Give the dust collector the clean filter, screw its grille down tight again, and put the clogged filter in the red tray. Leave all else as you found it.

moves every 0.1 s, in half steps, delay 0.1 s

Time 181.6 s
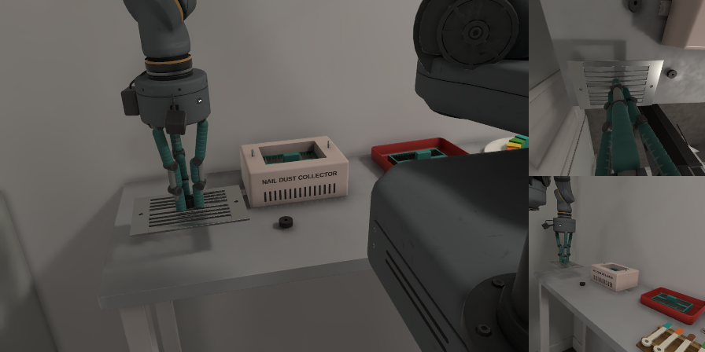C526 R466580401499600500560500580018e502467381

R517444517
R531454532
R547466549
R560474560
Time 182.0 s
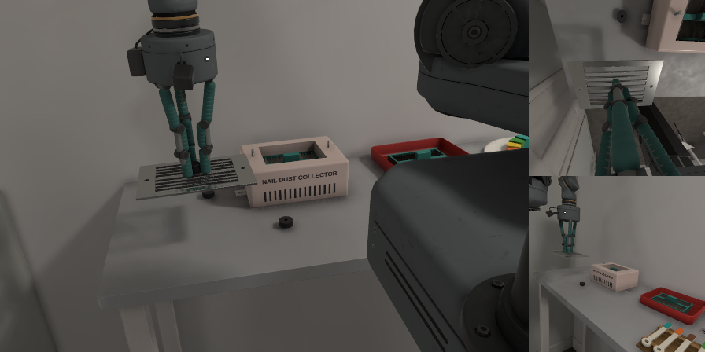C526 R471569406500600500560500580018e510460380

R569484570
R576492575
R577498578
R575504577
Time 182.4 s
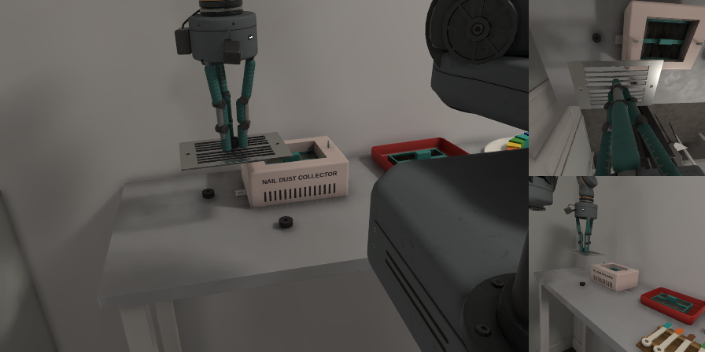C526 R486566421500600500560501580018e521458388

R575510577501502498500
R574514575
R570520569
R560524560
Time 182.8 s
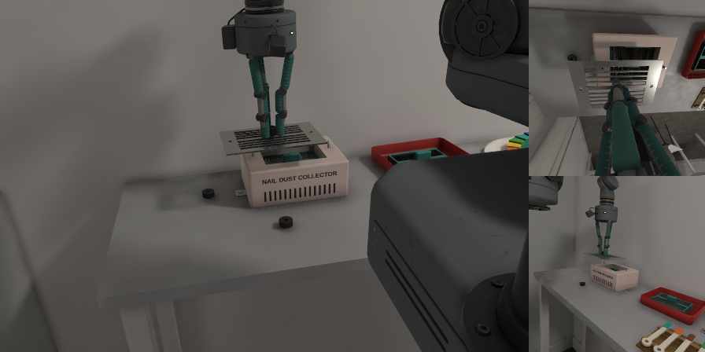C526 R502568438500600499560500580018e530461398

R539526542
R521526523
R508516507
hold
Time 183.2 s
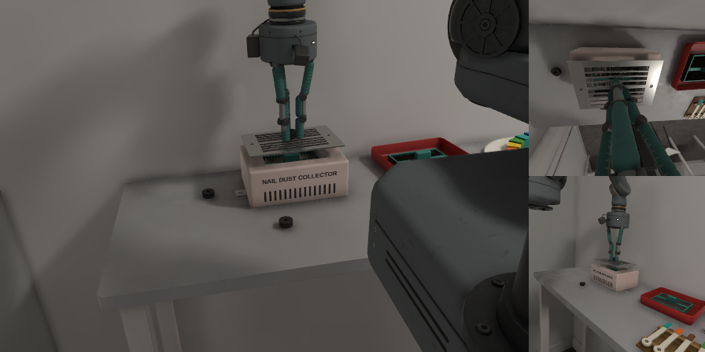C526 R510574446500600500560500580018e534465405

hold
hold
hold
R500502500500502500500
R500502500500504500500
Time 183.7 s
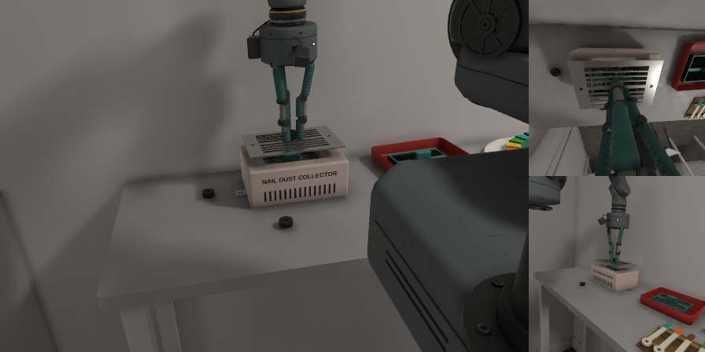C526 R510574446500600500561500580018e534466405

R500504500
R500508500
R500510500
R500508500
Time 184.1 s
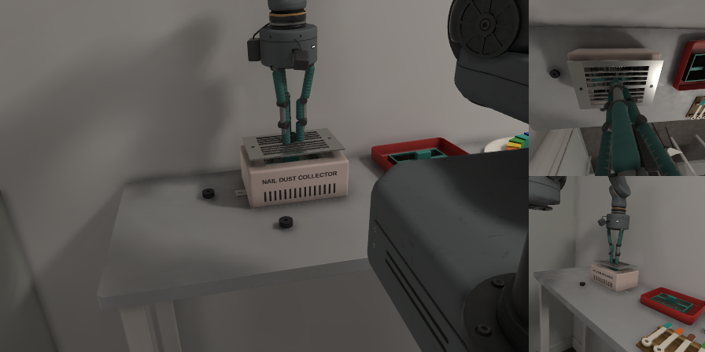C526 R510575446500600500562500579018e534466406

R500508500
R500508500
R500510500
R500510500
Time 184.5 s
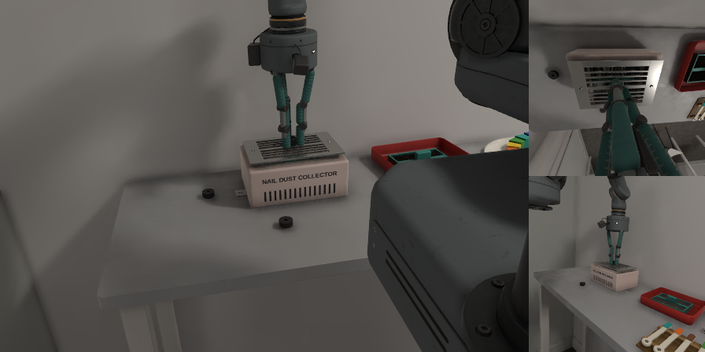C526 R510577446500600500562500579018e534467406

R500510500
R500508500
hold
hold
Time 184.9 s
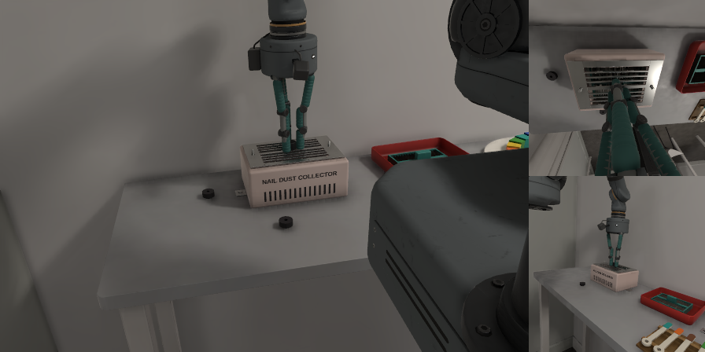C526 R510579446500600500562500579018e533468407

R500502500500500500512
hold
hold
hold
R500496500500500500516
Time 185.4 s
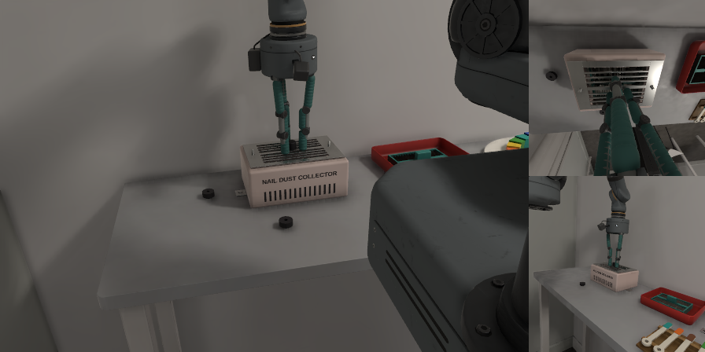C526 R510579446500600500562500578030e533468407

R500480500
R500464496500498500500
R496462477500492500500
R492468456500484500500
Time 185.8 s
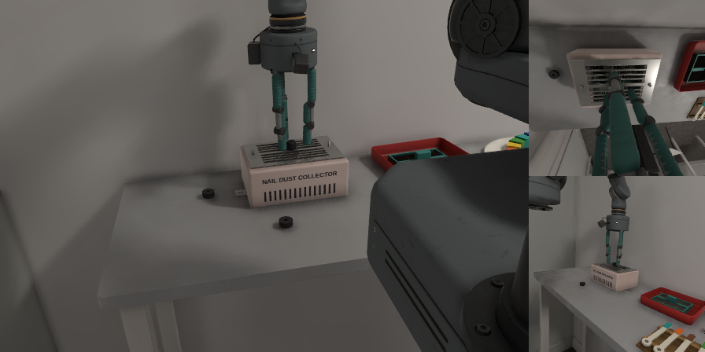C526 R510575446500600500561500579046e534466405

R489478431500468500500
R487488413498454499500
R486502404498448499500
R486514404498448499500
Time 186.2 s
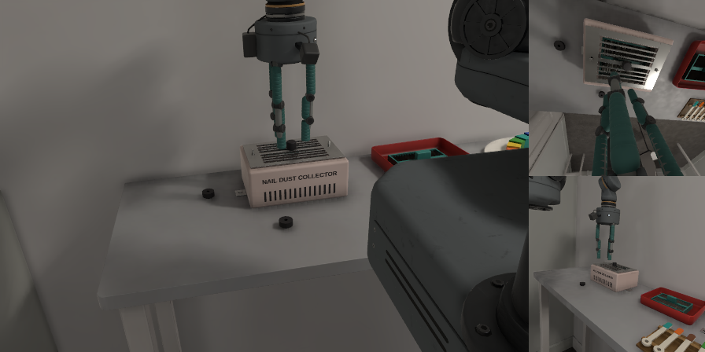C526 R508570432500600500542500591046e535458396

R488526416498452499500
R491534432498456499500
R493542452498462499500
R496550473498468499500
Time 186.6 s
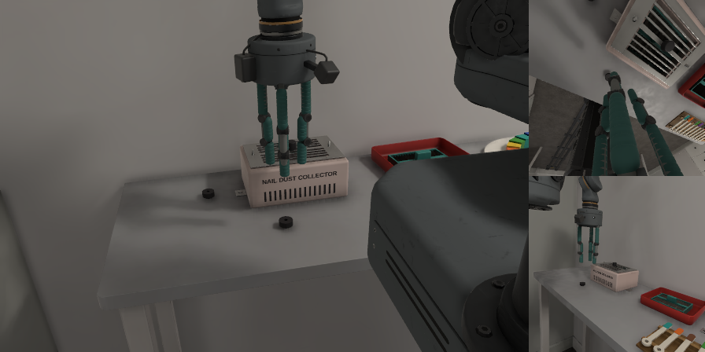C526 R505575414500600501507499600046e532455388

R496560488497468501500
R500568496497468501500
R500558500500478500500
R500540500500490500500
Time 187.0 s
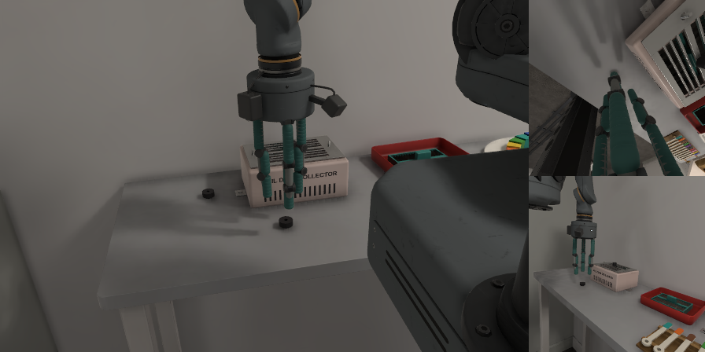C526 R505588410500600500482500598046e525462392

R500520500
R500508500
R500502500
hold
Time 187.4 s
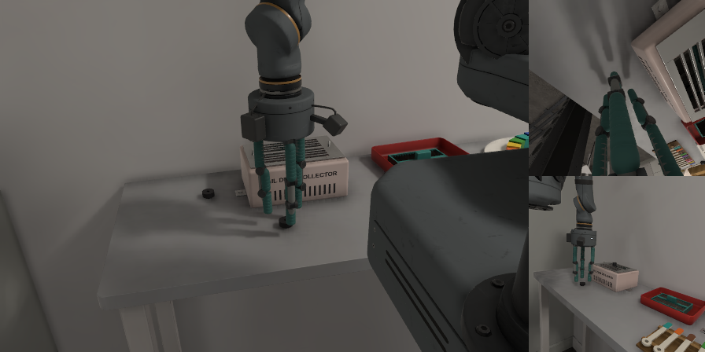C526 R505594410501600500477500597046e522466395

hold
R502514501500500500490
R503526499
R500526500
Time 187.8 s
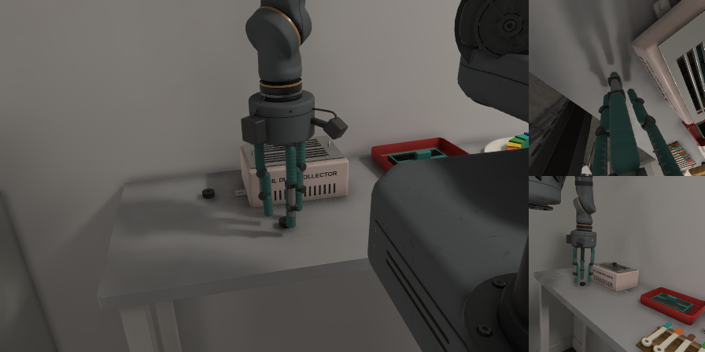C526 R505596410501600500477500597043e522467396

R500520500
hold
R500502500
hold
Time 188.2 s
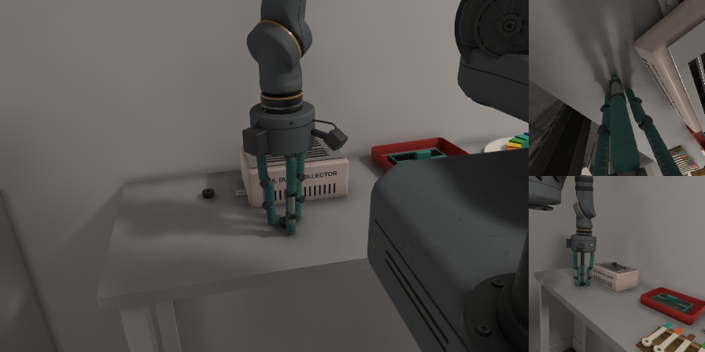C526 R505599410501600500477500597036e520470397

R500500500502500501483
hold
hold
hold
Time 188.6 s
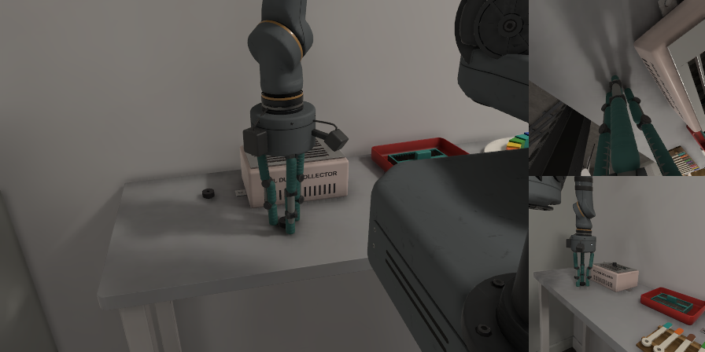C526 R505599410500600501477500597027e520470397

hold
hold
R500500500498500499495
hold
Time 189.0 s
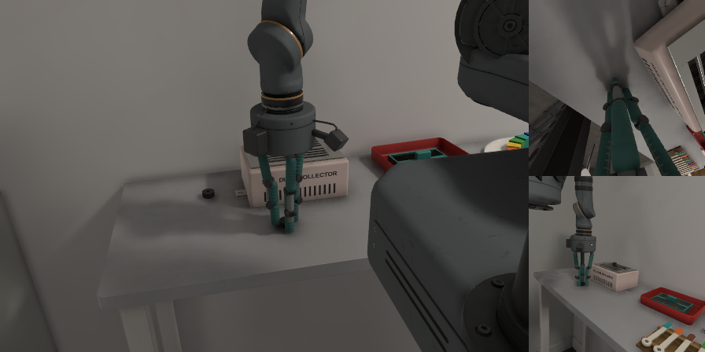C526 R505599410500600500477500597023e520470397

hold
hold
hold
R500478500502498501500
R499452502502496501500
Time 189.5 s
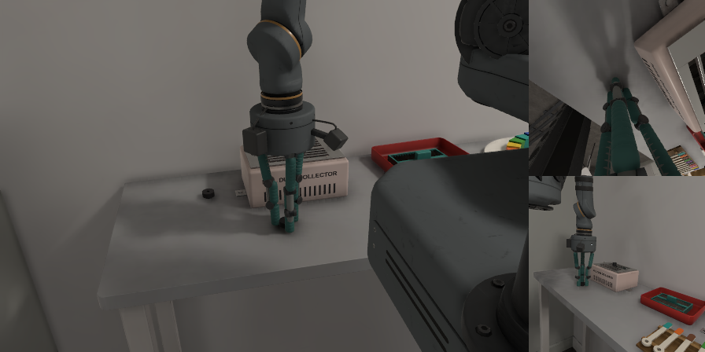C526 R505599410501600500477500597023e520470397

R503428503500486500500
R507416509498474499500
R512418518498468499500
R516424526498466499500
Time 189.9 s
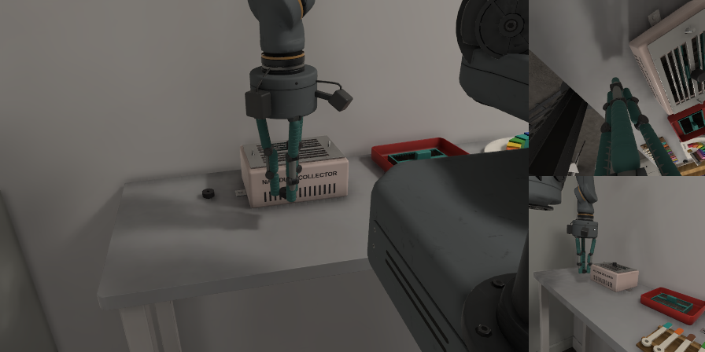C526 R506583411500600500464500593023e528460391

R520432532501466498500
R523440539501468498500
R528454548499470497500
R534464556498468499500
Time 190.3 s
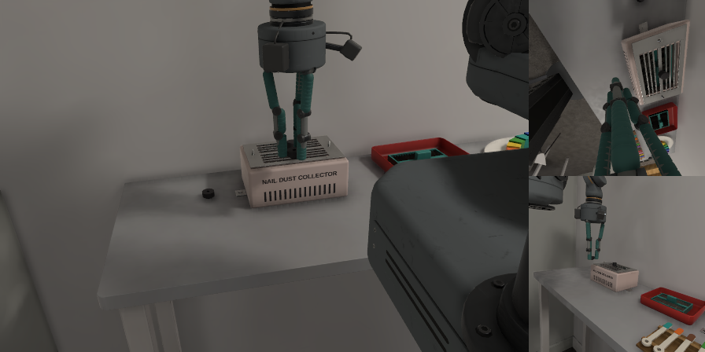C526 R510569418500600500442500582023e538454388

R539478565500466500500
R545490572500464500500
R547506577500462500500
R548518579502460501500
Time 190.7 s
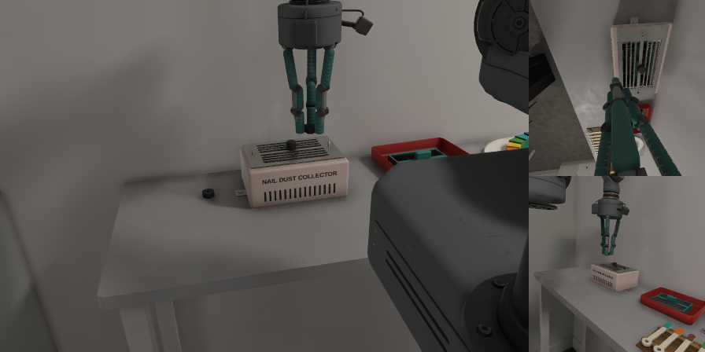C526 R519565433500600499423500564023e545455393

R544530573503464499500
R538538560503474499500
R523540539502484501500
R511534522
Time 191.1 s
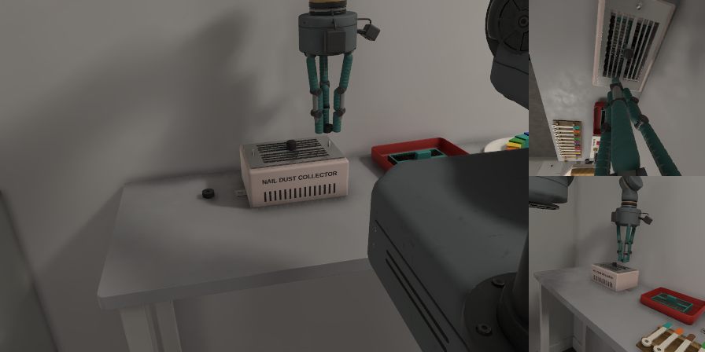C526 R527572447500600499410500544023e549462404

R503518508
hold
hold
hold
